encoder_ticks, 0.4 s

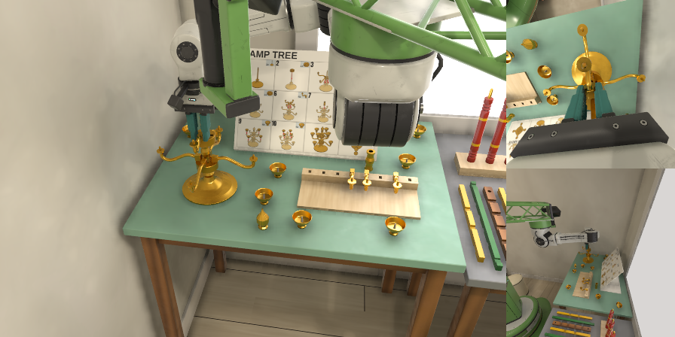R joints 35 96 -100 97 -85 79 -80, 787 118 186, 0 0 -100, 62 78 0, 19. Torso joints 416. Base. Camera -120 425 765, 73 -36 -59, -47 -88 -4
2441,3140,908,3152,1077,2947,1138,19,416,0,0,2048

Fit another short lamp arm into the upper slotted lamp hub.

2478,3184,950,3204,1118,2976,1150,19,416,0,0,2048
